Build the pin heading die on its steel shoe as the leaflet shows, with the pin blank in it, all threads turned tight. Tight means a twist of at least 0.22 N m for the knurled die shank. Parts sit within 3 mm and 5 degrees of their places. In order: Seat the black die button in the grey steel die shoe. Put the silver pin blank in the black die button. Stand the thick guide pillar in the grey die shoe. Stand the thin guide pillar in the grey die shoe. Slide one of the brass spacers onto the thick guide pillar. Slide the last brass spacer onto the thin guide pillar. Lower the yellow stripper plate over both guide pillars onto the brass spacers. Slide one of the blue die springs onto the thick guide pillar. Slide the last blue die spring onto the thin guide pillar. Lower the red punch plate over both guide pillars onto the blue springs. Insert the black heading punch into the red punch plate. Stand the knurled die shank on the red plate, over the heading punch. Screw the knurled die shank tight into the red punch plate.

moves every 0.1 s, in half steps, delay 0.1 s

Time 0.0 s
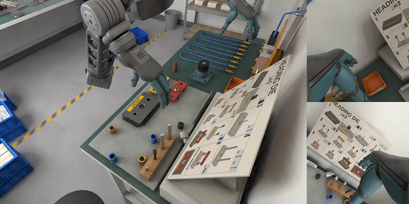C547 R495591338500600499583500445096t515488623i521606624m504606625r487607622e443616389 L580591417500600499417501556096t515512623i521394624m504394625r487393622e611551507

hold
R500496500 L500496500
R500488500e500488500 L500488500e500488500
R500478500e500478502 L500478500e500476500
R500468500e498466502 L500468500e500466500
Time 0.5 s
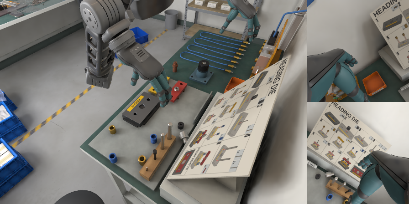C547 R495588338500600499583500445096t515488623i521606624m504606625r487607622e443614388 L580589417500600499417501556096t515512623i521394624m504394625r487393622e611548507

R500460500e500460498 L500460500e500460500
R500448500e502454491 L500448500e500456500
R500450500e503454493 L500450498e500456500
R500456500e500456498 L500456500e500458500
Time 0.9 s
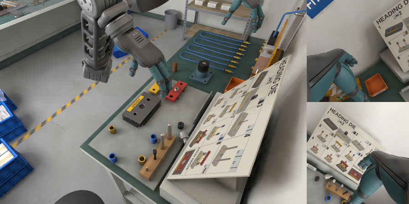C547 R495578338500600499583500445096t515488623i521606624m504606625r487607622e443605387 L580579417500600499417501556096t515512623i521394624m504394625r487393622e611539507

R500460500e498458500 L500460500e500460500
R500460500e500458500 L500460500e500460500
R500458500e500458500 L500458500e500458500
R500460500e500460502 L500460500e500458500
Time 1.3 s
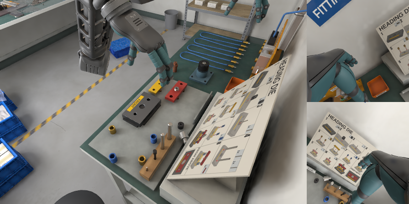C547 R495569338500600499583500445096t515488623i521606624m504606625r487607622e443595387 L580570417500600499417501556096t515512623i521394624m504394625r487393622e611530507

R500460500e500458500 L500458500e500458500
R500462500e500460502 L500460500e500460500
R500460500e500460500 L500460500e500460500
R500458500e500458498 L500460500e500460500
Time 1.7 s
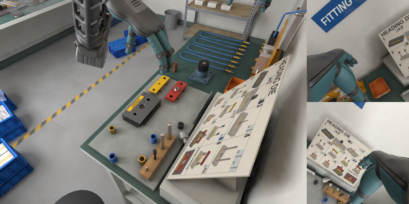C547 R495560338500600499583500445096t515488623i521606624m504606625r487607622e443587387 L580561417500600499417501556096t515512623i521394624m504394625r487393622e611521507

R500460500e500460500 L500462500e500460500
R500462500e500460502 L500462500e500460500
R500460500e500460502 L500460500e500460500
R500456500e500458500 L500456500e500458500
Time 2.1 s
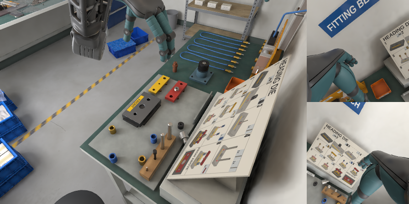C547 R495551338500600499583500445096t515488623i521606624m504606625r487607622e443578387 L580552417500600499417501556096t515512623i521394624m504394625r487393622e611513507

R500458500e500458500 L500456500e500458500
R500460500e500460502 L500460500e500458500
R500464500e499462504 L500464500e500460500
R500472500e498466511 L500472500e500464500
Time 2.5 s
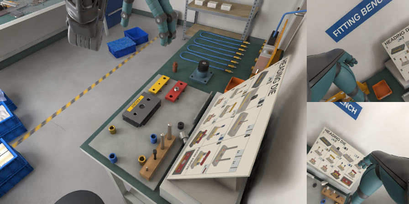C547 R495543338500600499583500445096t515488623i521606624m504606625r487607622e443569388 L580544417500600499417501556096t515512623i521394624m504394625r487393622e611504507

R500482500e498478509 L500482500e500476500
hold
hold
hold
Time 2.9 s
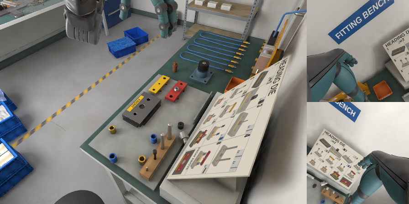C547 R495541338500600499583500445096t515488623i521606624m504606625r487607622e443566389 L580542417500600499417501556096t515512623i521394624m504394625r487393622e611501507

hold
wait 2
R502500500
R506500499499498496500
R512500497497496495500
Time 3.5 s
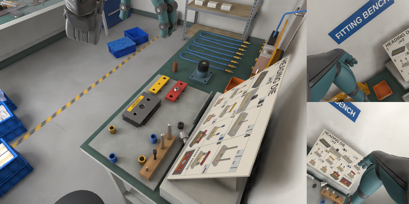C547 R495541338500600499583500445096t515488623i521606624m504606625r487607622e443567389 L580541417500600499417501556096t515512623i521394624m504394625r487393622e611501507

R518500496494496493500
R524500497494494489500e502506508
R530498496493494485500e501508512
R534498495492492481500e505512513
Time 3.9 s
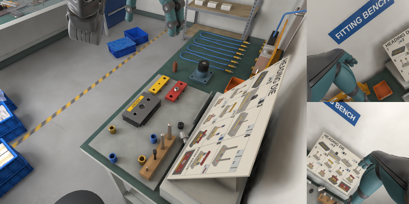C547 R499541337507600495585492448096t515488623i521606624m504606625r487607622e444568391 L580541417500600499417501556096t515512623i521394624m504394625r487393622e611501507

R540496495489492480500e508514517
R544494494487492478500e510516518
R548490494486492474500e511516522
R550488495485490470500e511518524
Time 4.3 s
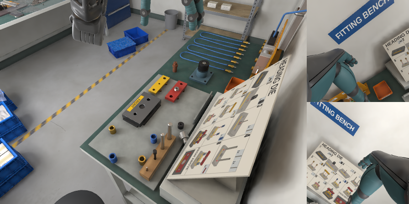C547 R509539336523597488585475455096t515488623i521606624m504606625r487607622e446571394 L580541417500600499417501556096t515512623i521394624m504394625r487393622e611501507

R553484497485492468500e512520526
R553480497482494465500e512520528
R553474497482496463500e513520532
R549470498481498461500e516520533
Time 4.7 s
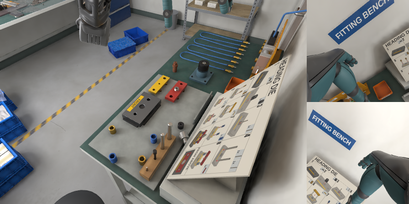C547 R521535335546586479579450464096t515488623i521606624m504606625r487607622e449575400 L580541417500600499417501556096t515512623i521394624m504394625r487393622e611501507

R544462496482500457500e518520537 L500500500
R538458496482502455500e519520539
R532456495481506453500e519520541
R523454495483510452500e518520543
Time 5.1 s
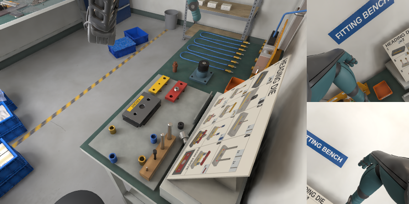C547 R531526334570564469558424472096t515488623i521606624m504606625r487607622e452579408 L580541417500600499417501556096t515512623i521394624m504394625r487393622e611501507

R513452493485514450500e520518543
R500450490485518450500e520516545
R489454488487522450500e522514546
R476458485491528449500e523512548
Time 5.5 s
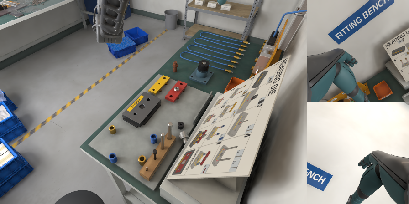C547 R533514331583532455524406478096t515488623i521606624m504606625r487607622e457583417 L580541417500600499417501556096t515512623i521394624m504394625r487393622e611501507

R466466483493532450500e523512548
R457476483498534451500e521510549
R453490484500536455500e518508545
R467510489504534462500e509504543
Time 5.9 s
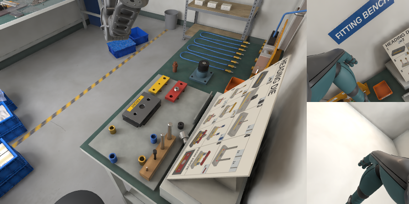C547 R525507327576501435484403480096t515488623i521606624m504606625r487607622e461585427 L580541417500600499417501556096t515512623i521394624m504394625r487393622e611501507

R497538495510530471500e497502533
R538572504515522482500e483498526
R570614511523518493500e480498519
R582646517533516501500e485500516
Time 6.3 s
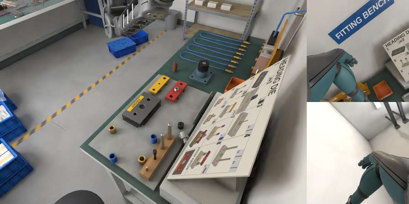C547 R527517326561494421462410477096t515488623i521606624m504606625r487607622e458585433 L580541417500600499417501556096t515512623i521394624m504394625r487393622e611501507

R578670520542518507500e496500517
R562676523548522512500e504500518
R536668523552526511500e509500512
R503648516553530509500e512502508
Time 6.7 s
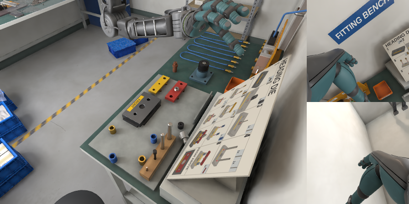C547 R541554330548523416461419456096t515488623i521606624m504606625r487607622e458585436 L580541417500600499417501556096t515512623i521394624m504394625r487393622e611501507

R477624505552536505500e517502502
R461606498551538501500e520502498
R455594500553538499500e521500493
R455586508553536499500e521500491
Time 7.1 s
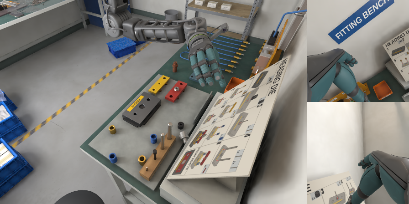C547 R535582331526556421449439440096t515488623i521606624m504606625r487607622e462585436 L580541417500600499417501556096t515512623i521394624m504394625r487393622e611501507

R461582517551532501500e521502493
R467578526551528501500e521502493
R473572535550524503500e519500492
R478564542548520504500e517500492
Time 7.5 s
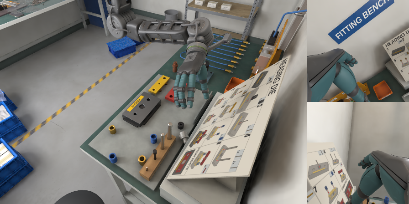C547 R527601336511582444435463434096t515488623i521606624m504606625r487607622e466585434 L580541417500600499417501556096t515512623i521394624m504394625r487393622e611501507

R485556544546516504500e515500493
R489546545542512503500e515500493
R493538544538510504500e513500495
R495532542536508504500e513500495
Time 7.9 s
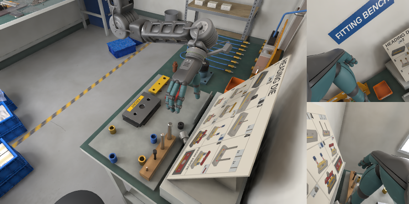C547 R524613347504596472428483433096t515488623i521606624m504606625r487607622e469585433 L580541417500600499417501556096t515512623i521394624m504394625r487393622e611501507

R496524538531506503500e511498495
R497518533525506503500e509498496
R500514529521504502500e507500496
R501510522517502502500e505500497
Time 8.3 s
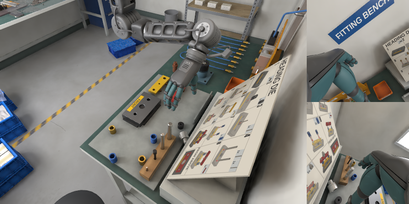C547 R523618356501600493425496434096t515488623i521606624m504606625r487607622e471585432 L580541417500600499417501556096t515512623i521394624m504394625r487393622e611501507

R499506515511502502500e503500497
R500504508506500501500
hold
hold
